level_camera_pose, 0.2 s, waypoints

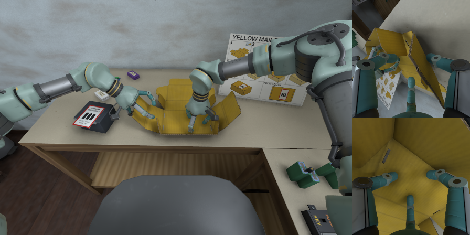R 87 502 419, -2 100 0, -100 -2 -7, 70, tips 0 -40 142, 39 22 144, -40 20 143. L -112 442 426, 64 77 4, -77 64 1, 68, tips 0 43 143, 36 -21 143, -36 -20 143. Base. Head 0 48. Camera 517, 0 74 67, 100 0 0
R522626355498600500400498493070t500500500i500500500m500500500 L472610357564577504423564501068t500500500i500500500m500500500 B500500500 E500500

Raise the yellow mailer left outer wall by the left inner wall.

R523630355500600500400500493067t500497501i496496502m503503501 L483601357564577500423564501066t500497500 E499500
